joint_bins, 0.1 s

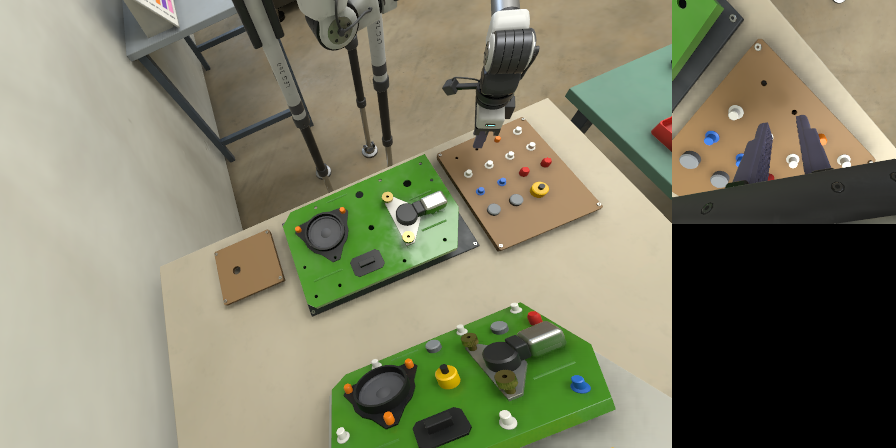R joints -90 95 86 121 83 91 92, 600 197 63, 0 -1 -100, -84 55 -1, 27. Torso joints 630. Base. Camera 964 -179 705, -44 -2 -90, 37 91 -20

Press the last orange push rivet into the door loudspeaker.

124 126 130 122 130 128 148 62 128 128 128 128
